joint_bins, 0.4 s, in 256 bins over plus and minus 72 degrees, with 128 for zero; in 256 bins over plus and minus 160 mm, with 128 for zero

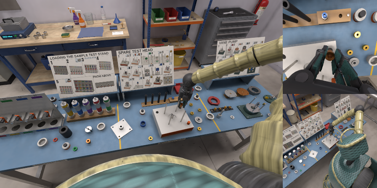R joints 120 56 18 108 -86 -42 67, 616 -475 118, 0 -1 -100, -46 -89 1, 23. Torso joints 839. Head -16 48. Camera 126 -24 885, 64 -19 -74, -28 -96 0

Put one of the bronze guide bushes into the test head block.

125 127 128 127 127 131 129 33 128 128 128
